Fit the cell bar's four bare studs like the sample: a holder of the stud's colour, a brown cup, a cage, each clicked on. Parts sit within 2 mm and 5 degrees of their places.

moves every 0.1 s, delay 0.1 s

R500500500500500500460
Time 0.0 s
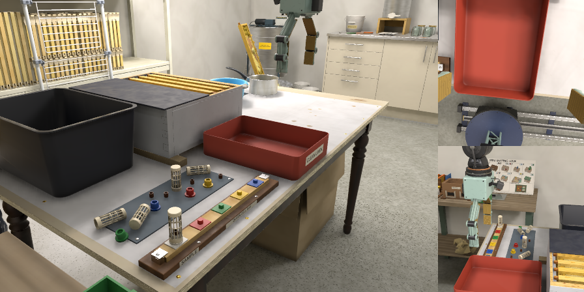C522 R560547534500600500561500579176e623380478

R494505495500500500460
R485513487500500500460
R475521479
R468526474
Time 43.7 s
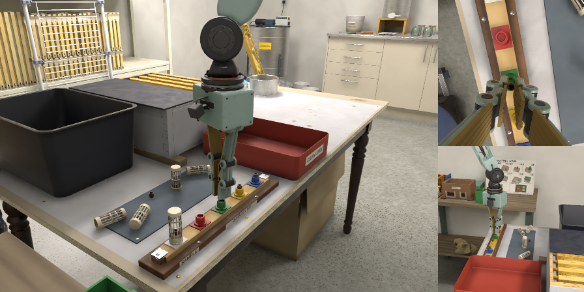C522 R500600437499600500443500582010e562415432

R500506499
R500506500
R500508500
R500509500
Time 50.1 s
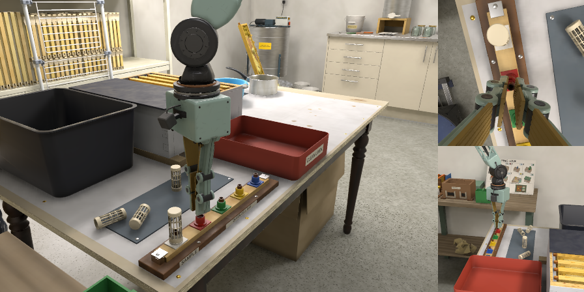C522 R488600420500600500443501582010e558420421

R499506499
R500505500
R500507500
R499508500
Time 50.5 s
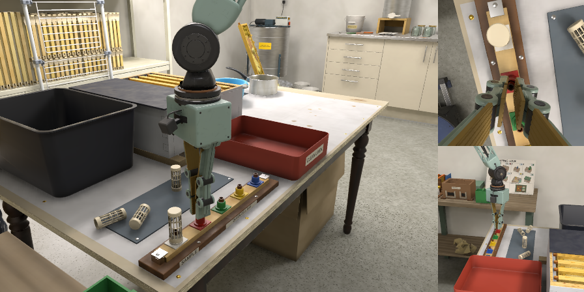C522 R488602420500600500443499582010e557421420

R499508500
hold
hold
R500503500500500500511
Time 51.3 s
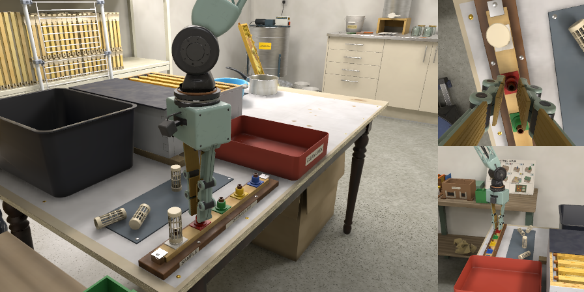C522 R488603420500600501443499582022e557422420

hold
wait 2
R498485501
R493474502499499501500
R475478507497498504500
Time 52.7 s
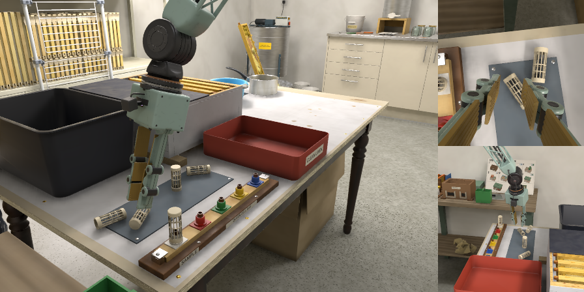C522 R449601430475594478436501577038e549436440

R470507508497500506500
R484503504
hold
hold
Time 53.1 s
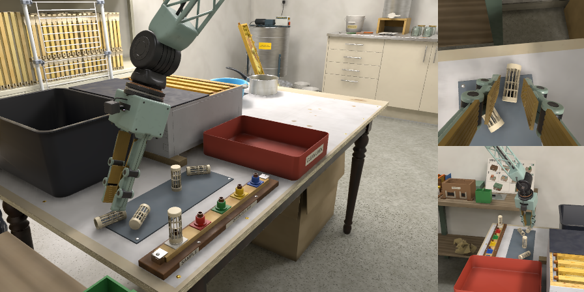C522 R438603433470592474436501577038e546442443

hold
hold
hold
R498512498
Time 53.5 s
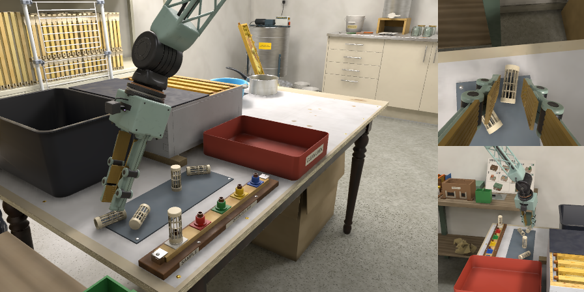C522 R438603433469591474436500577038e546441443

R496523496
R496525496
R497515498500501501479
R499507500
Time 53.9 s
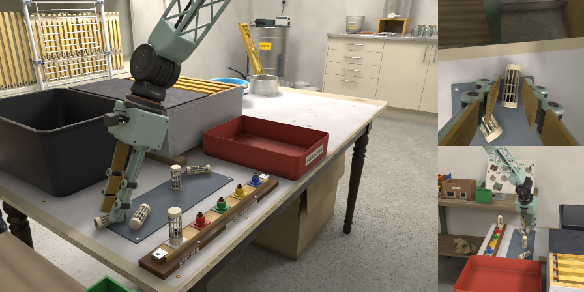C522 R437611432469591474436500577038e543447442

R499505500
hold
hold
hold
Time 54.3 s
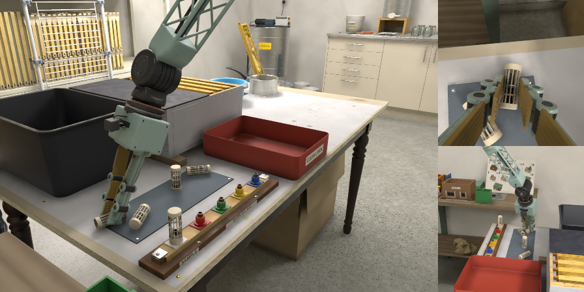C522 R437613432468591474437500577025e543448442

hold
R506488502501500499500
R513476505502500497500
R526469510505499493500
R536475514508499489500
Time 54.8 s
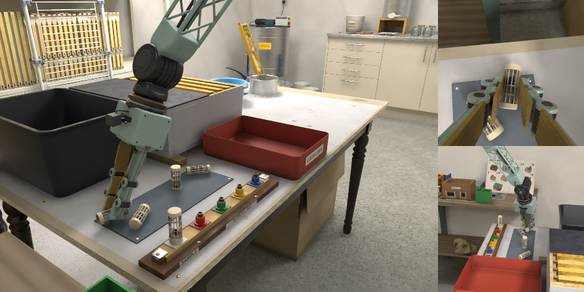C522 R440606433469592476437499578025e547440442

R539481515510498486500
R537484514512498484500
R533491513514498482500
R530493512514499483500
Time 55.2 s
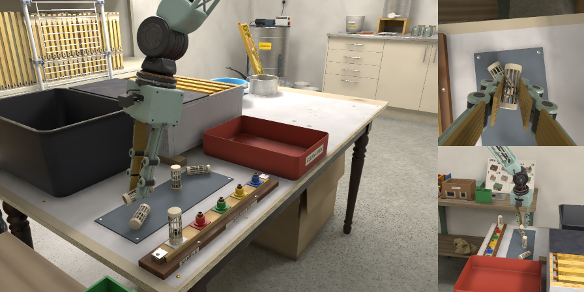C522 R456598439486598488435500576025e551432438

R527494512514499484500
R527494512514499484500
R526495511515498484500
R525496510515498484500
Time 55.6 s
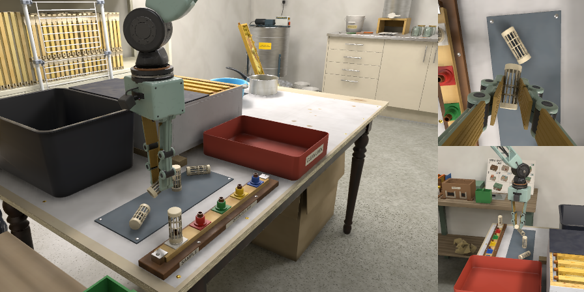C522 R467595444506600505434500575025e549433431

R524497510515499484500
R524497510515499484500
R524496510515498484500
R524497510514498485500
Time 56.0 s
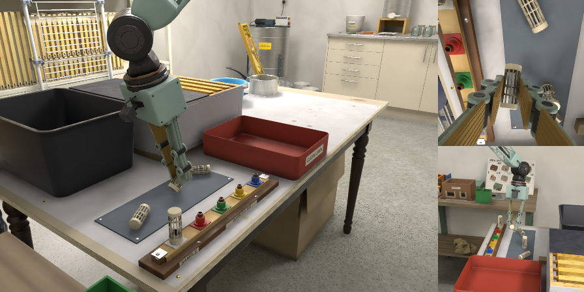C522 R477593448526594524432500573025e545439424

R524497510515498485500
R525497511515499485500
R526498511515499484500
R527498511515499485500
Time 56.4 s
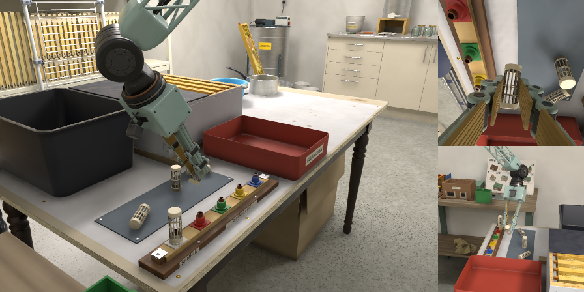C522 R487592452542581540431500572025e541448418

R528499511515498485500
R530498512515498485500
R534499514515498485500
R538499516515499485500
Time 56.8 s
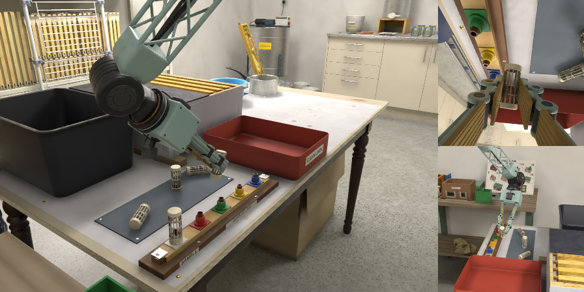C522 R499591457555563555429500570025e538457414

R544502517514499487500
R545505518511499489500
R536508514507500493500
R522510509
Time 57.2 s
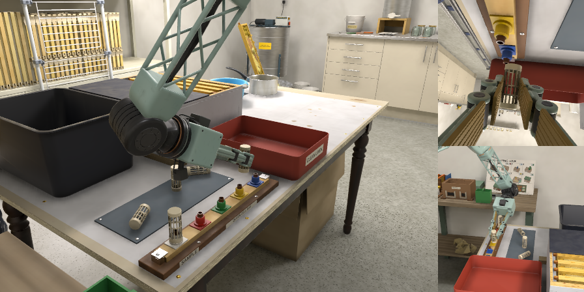C522 R517592464562543566427500568025e536462413

R510507504501501498500
hold
hold
hold
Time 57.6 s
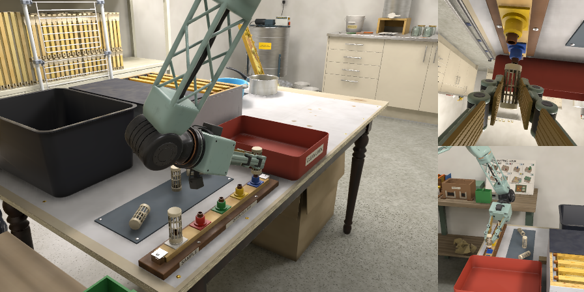C522 R521595466563541566428501569025e535463413

R500504501500500501500
R500508501500500502500
R500511501
R500511500
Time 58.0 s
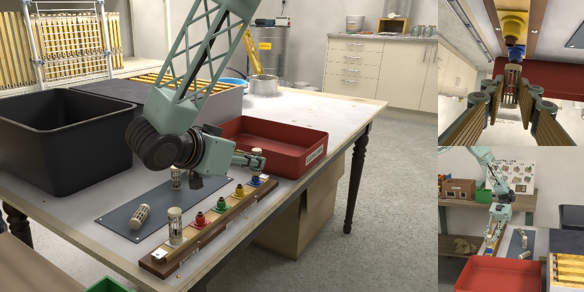C522 R521597466563542566428499569025e535465414

R500511500
R500510500
R500509501
R500509500
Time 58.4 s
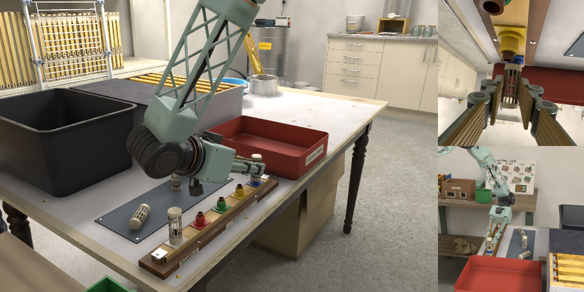C522 R521601466563542566428499569025e533468413

R501509501
R501512501
hold
hold
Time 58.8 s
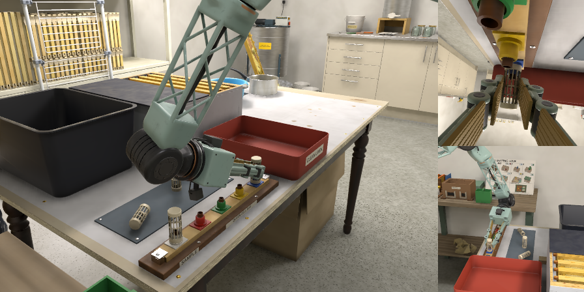C522 R521602466563540566428499569025e533470413

R501506501498500502512
R500501501
R500500500
hold
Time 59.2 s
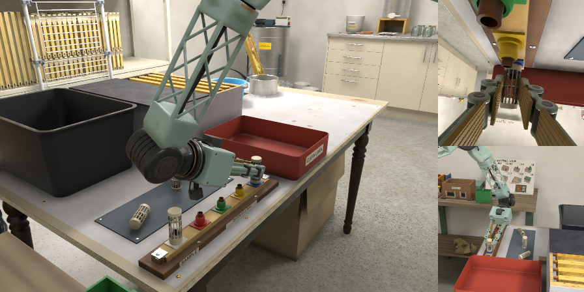C522 R521602466563541566428500569030e533468413

hold
hold
hold
hold
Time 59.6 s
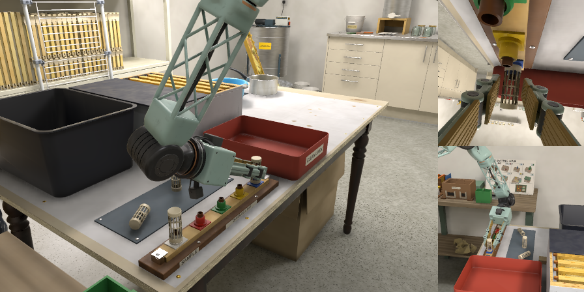C522 R521602466563542566428499569038e534468413

R491494491499498502500
R481488481498496504500
R470486471494494505500
R463492468490492506500
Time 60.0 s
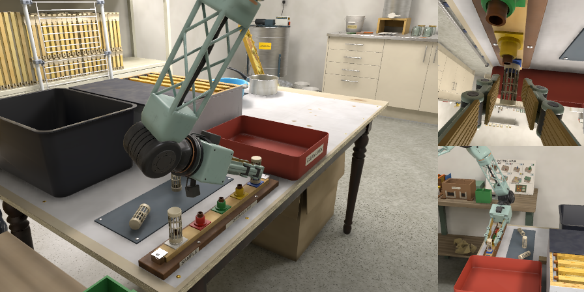C522 R516598460559546567425498567038e536463408

R461496468487491506500
R462498470485490506500
R463501474484489505500
R464501478484489505500
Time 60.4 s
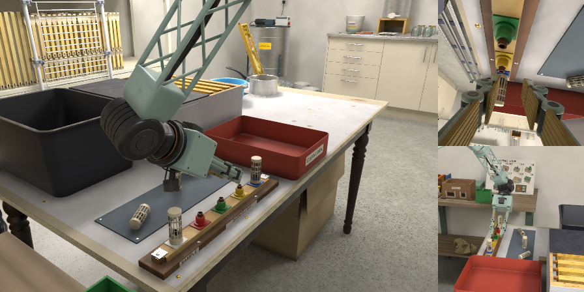C522 R500597448546562564417504556038e539455403

R465502479484489506500
R464502480484488506500
R462503481484487506500
R459505482485487507500
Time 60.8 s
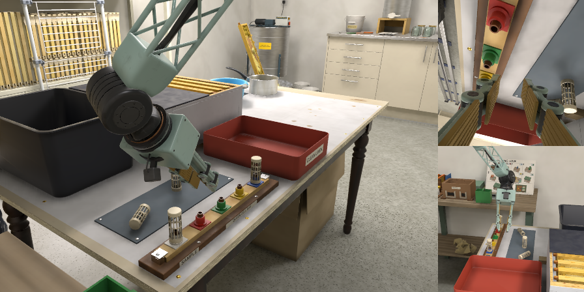C522 R485597439532577555409509540038e542449403

R455505482486488508500
R451506482487488509500
R448508485490489509500
R449509489492491509500
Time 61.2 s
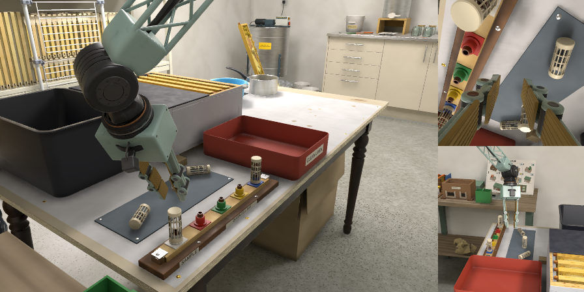C522 R466600431517588545403507523038e541450404

R460511493495494507500
R474511498497497506500
R487507499
R496502501
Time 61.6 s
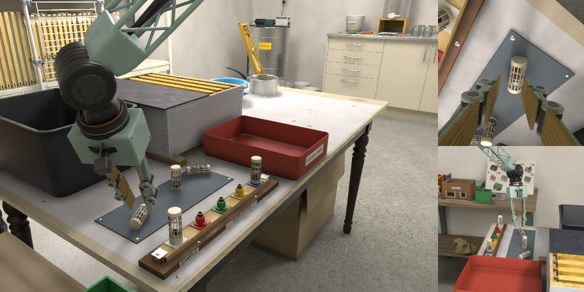C522 R452603428508591541401501517038e539456404

hold
hold
hold
hold
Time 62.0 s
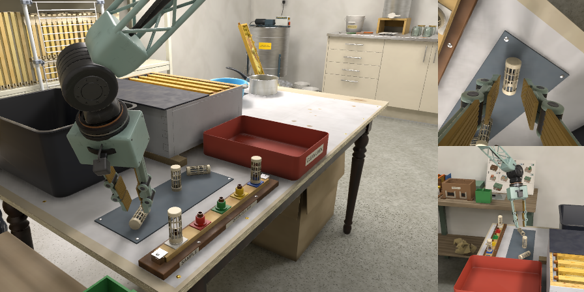C522 R451604429506591540401500516038e539454405

R500511502
R501521504
R501524504
R501516503500500500479
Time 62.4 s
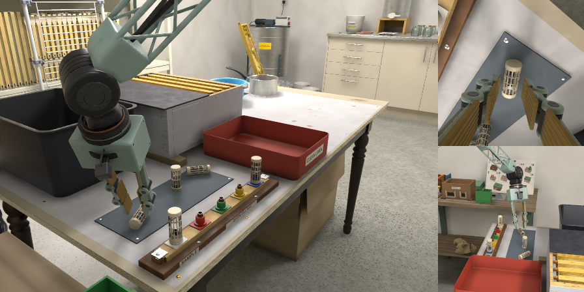C522 R452609430507591540401500516038e537459405

R500507501
R500504501
hold
hold
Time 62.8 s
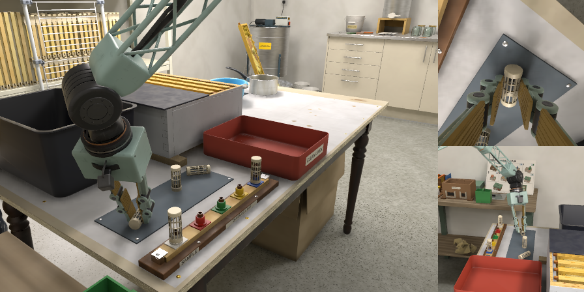C522 R452612430506591540401500516026e537460405

hold
hold
R510491502499500502500
R520482504498499504500
R527476505495498509500
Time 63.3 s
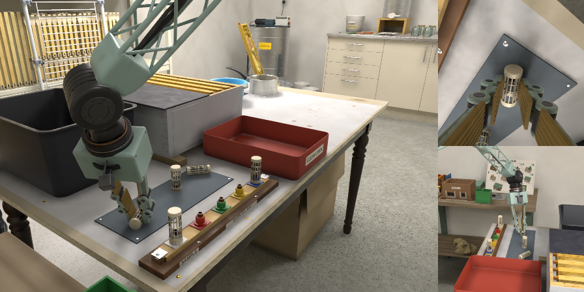C522 R454611431505591540401498516025e540452406

R527479505492499511500
R526484505490500512500
R522486504488500513500
R519490504487501512500
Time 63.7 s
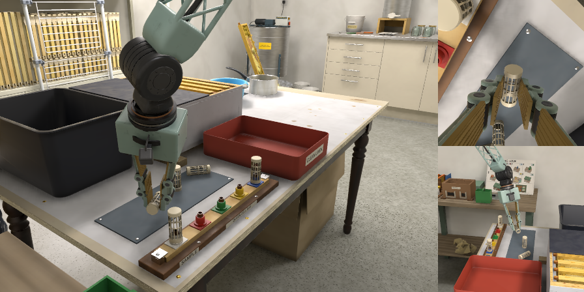C522 R465602433486594531403481515025e552429413

R517491504486501512500
R515492504485502511500
R514492503485502511500
R514494503484503511500
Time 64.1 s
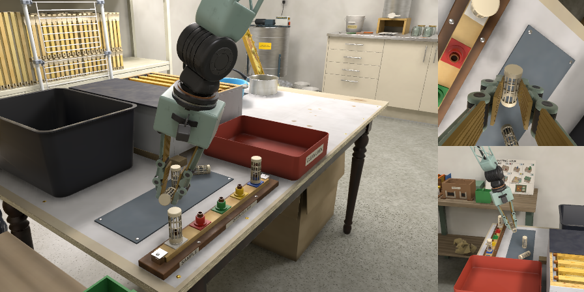C522 R472598434469594513408467521025e560417424

R514495503484504510500
R515498503484504510500
R516499501484504510500
R513497502483504509500
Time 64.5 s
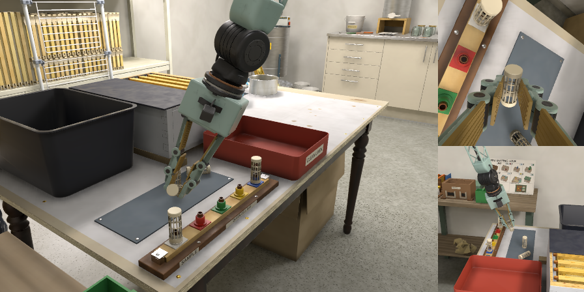C522 R477595435455589495415459534025e564413435

R513496502483504508500
R512497502482504507500
R512496502482504507500
R511497503482504507500
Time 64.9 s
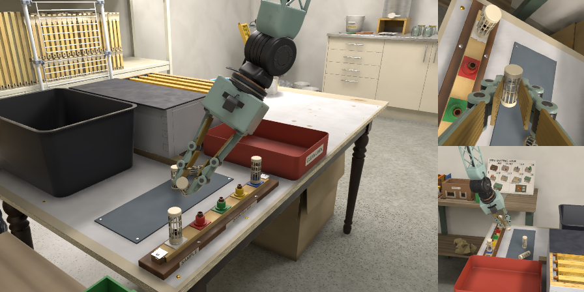C522 R483593435444580479423460550025e566413447

R511497504482504507500
R511497505482504506500
R512497504482504506500
R513497504481504506500
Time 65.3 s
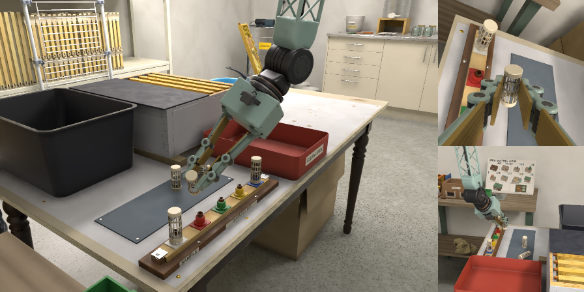C522 R488591436436568465430468564025e565419460

R513498504481504506500
R515499505481504505500
R516499505482505504500
R519502506482505503500
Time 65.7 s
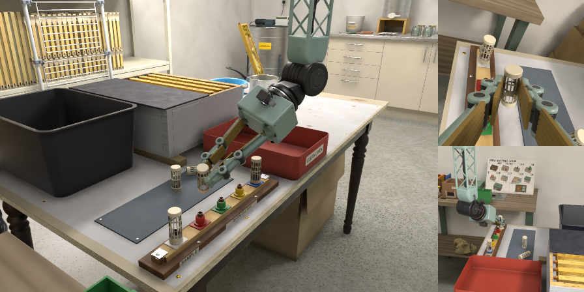C522 R495590437429553455438481576025e563428474

R521506506482505502500
R518512506485504501500
R512517504490502500500
R505515503
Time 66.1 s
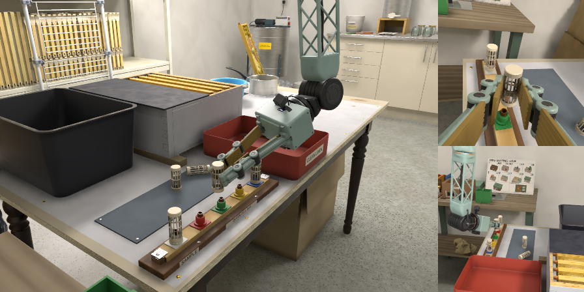C522 R503592439424542450444498583025e560440485

R501507502499500500500
hold
hold
hold
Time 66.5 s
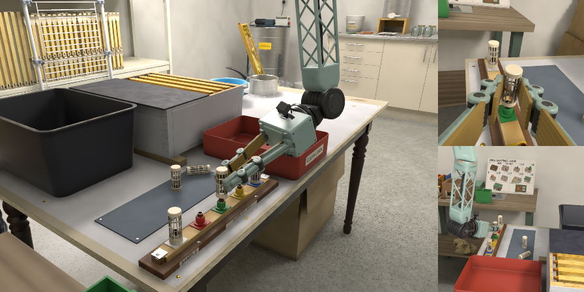C522 R504594439424540449444500583025e560443487

hold
R500505500
R500509500
R499511500
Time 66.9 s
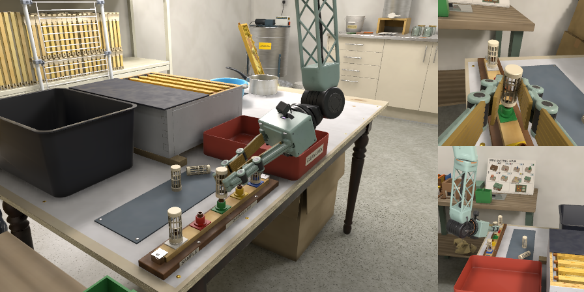C522 R504596439424541449444500583025e559444487

R500510500
R500510500
R500510500
R500510500
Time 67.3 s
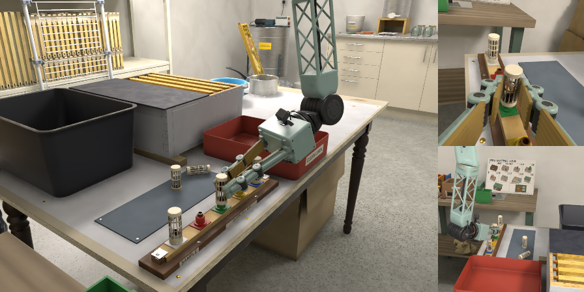C522 R504599439424540448444500583025e557448488

R500509500
R499509500
R499511500
R499511499
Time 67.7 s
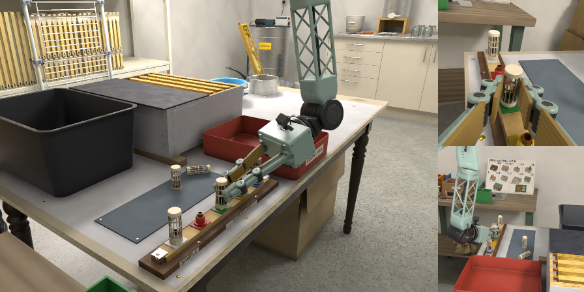C522 R504602439424539448444500583025e556452490

hold
hold
R499506500501500497512
R500502500
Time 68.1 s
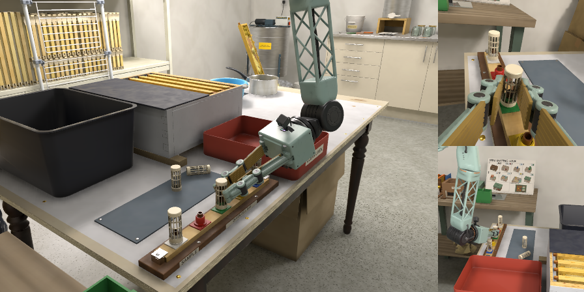C522 R504602439424539448444500583025e556452489

R500501500502500498500
hold
hold
hold
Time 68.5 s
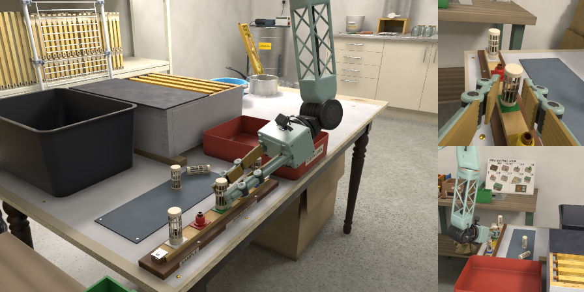C522 R504602439424540448444500583038e556451489

hold
hold
R500485500
R500469500
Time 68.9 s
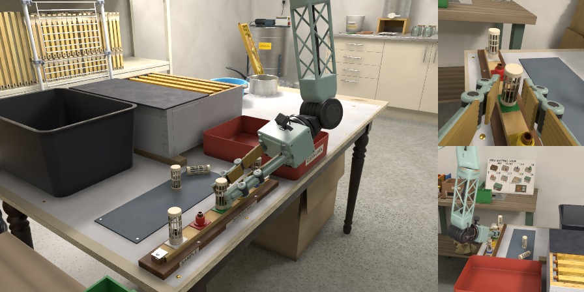C522 R504600439424541449444500583038e557448488

R500454500
R499451503501501499500
R497456514502503496500
R493467528503505494500
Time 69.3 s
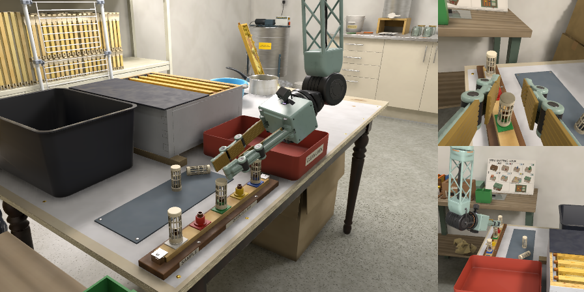C522 R504581441424543451446500584038e568427482

R489486543505507491500
R487500550506509489500
R488509551507511487500
R488514549508512485500
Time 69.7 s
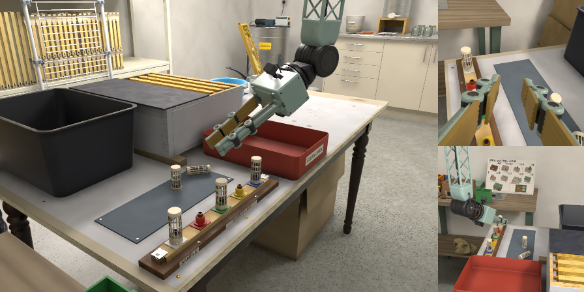C522 R499579460427557463455501589038e578414482

R489517548508513485500
R488519548508513484500
R488524547507512485500
R488527546506511486500
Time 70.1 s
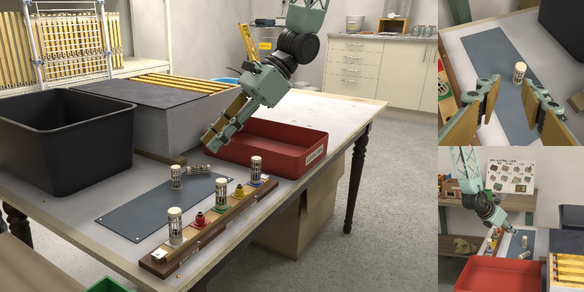C522 R494587480436574479470502595038e580412481

R488532545505509489500
R487534540504507492500
R489531525
R492524509
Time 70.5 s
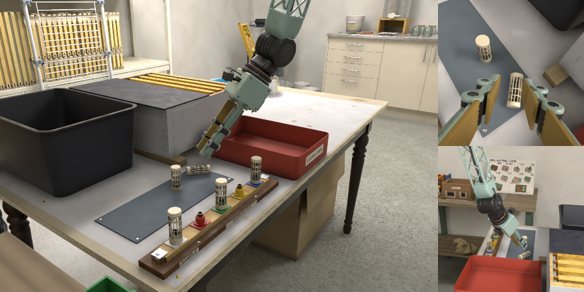C522 R490599495444582486478502597038e576419485

R496513501502502500500
hold
hold
hold
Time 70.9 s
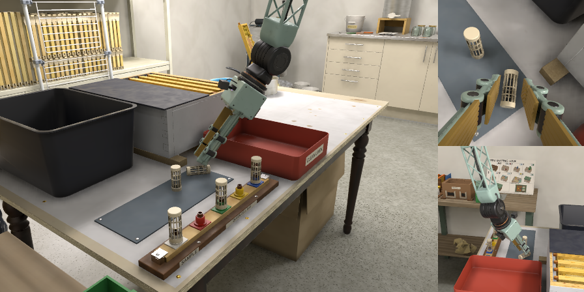C522 R488603496444582488479500598038e572424486

R497513498
R494523497501499500500
R493525498
R495515499500500500479
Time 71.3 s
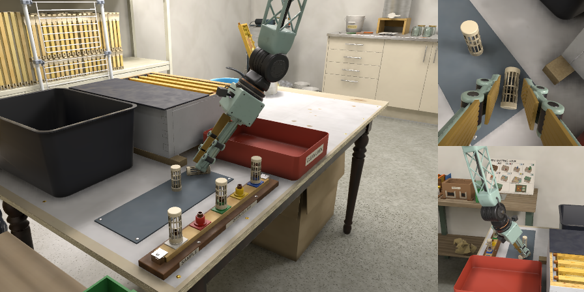C522 R486610495444582488478500598038e568430487

R497507500
R498504500
hold
hold
